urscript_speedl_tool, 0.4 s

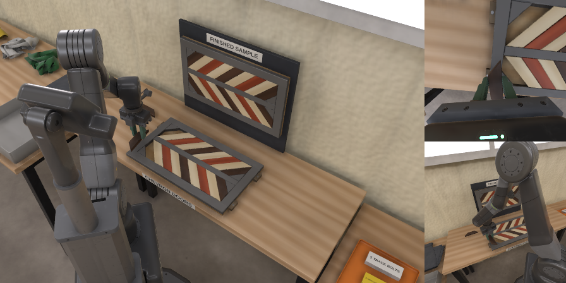R -295 1044 1099, 0 100 0, 90 0 -44, 30. Base. Camera 1124, -1 70 71, 100 1 0

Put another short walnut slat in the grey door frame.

speedl(in_tool([-0.001, 0.050, -0.001, 0.01, 0.00, -0.75]), a=5)
rq_move(208)
set_base([0.000, 0.000, 0.000])
